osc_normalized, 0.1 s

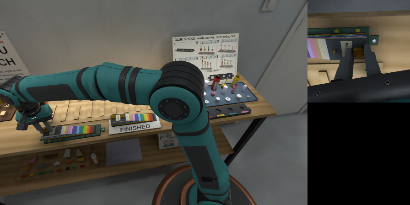R 445 668 841, 0 0 -100, -12 99 0, 20. Camera -89 344 1448, 67 -21 -71, -27 -96 2

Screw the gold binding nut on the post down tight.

[0.000, 0.000, 0.000, 0.002, -0.002, -0.314, 0.74]
